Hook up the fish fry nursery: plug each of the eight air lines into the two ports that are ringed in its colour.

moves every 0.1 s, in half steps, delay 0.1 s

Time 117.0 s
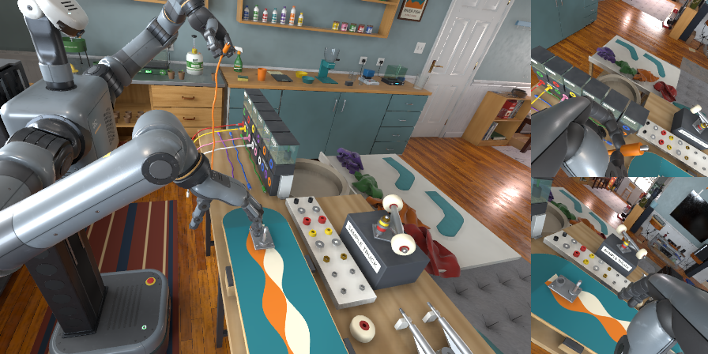C534 R490599353500600500598500521096t517487622i529606623m506607625r482607621e398592309 L474541458537564433452451427000t516464607i524448609m506455564r486457557e408547539

L435480460491458505500
L431506455495454507500e491448456
L444538455498454507500e484444454
L459562458499456508500e487452452
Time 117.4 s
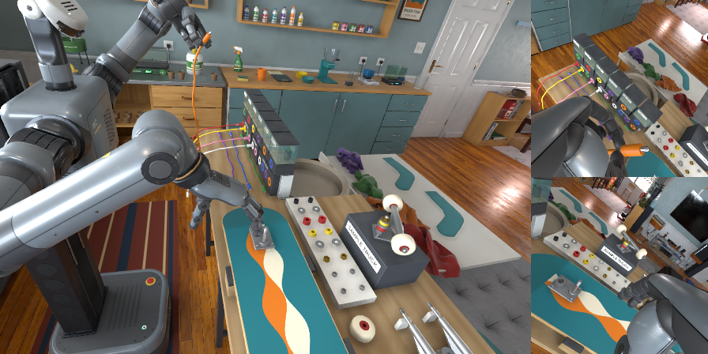C534 R490598353500600500598500521096t517487622i529606623m506607625r482607621e398592309 L461538450555563444479446418000t516464607i524448609m506455564r486457557e406536531

L480586462502460509500e496462450
L498602466505464509500e509472447
L511612468506464508500e526486443
L515618470506466508500e543498438
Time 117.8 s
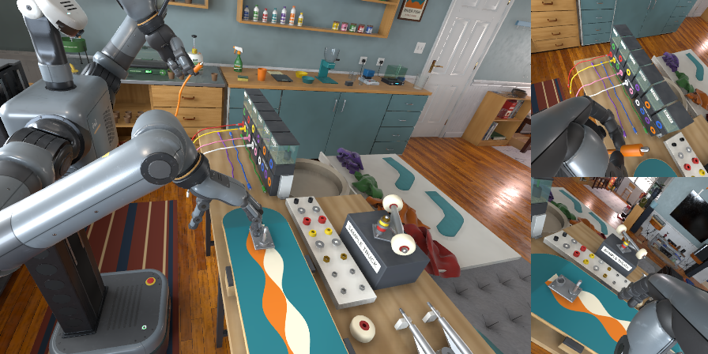C534 R490598353500600500598500521096t517487622i529606623m506607625r482607621e398592309 L457558442565567464507448415000t516464607i524448609m506455564r486457557e406528520

L516620472506466508500e549508436
L517616474505468506500
L520614477506470508500
L523610484506474508500
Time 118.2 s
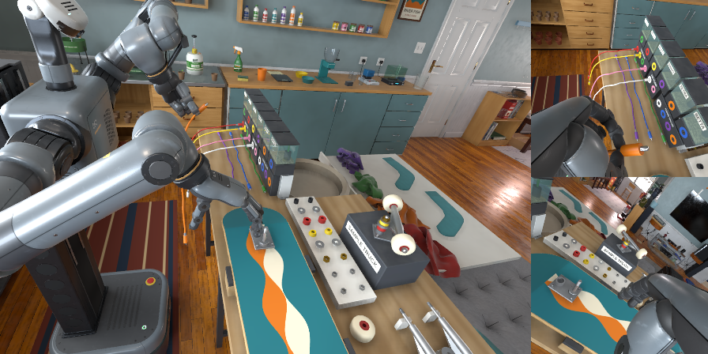C534 R490599353500600500598500521096t517487622i529606623m506607625r482607621e398592309 L461580438568571483529453417000t516464607i524448609m506455564r486457557e416529506

L532608495506478508500
L538602506507484509500
L545596515507488509500
L549594520507490509500
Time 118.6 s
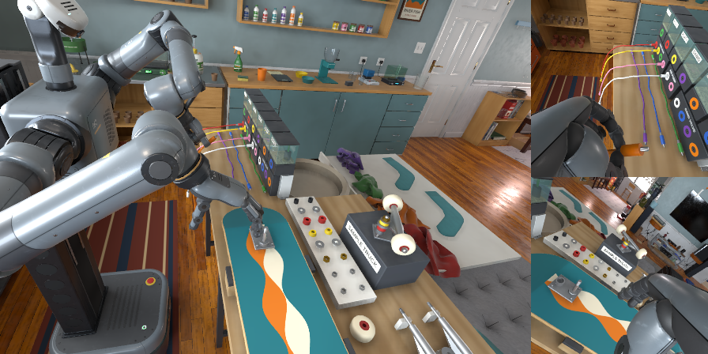C534 R490599353500600500598500521096t517487622i529606623m506607625r482607621e398592309 L468606437564577501547461421000t516464607i524448609m506455564r486457557e427538494

L550592521507492509500e529542479
L549592523507494509500
L549588523507494509500
L551584523508494507500
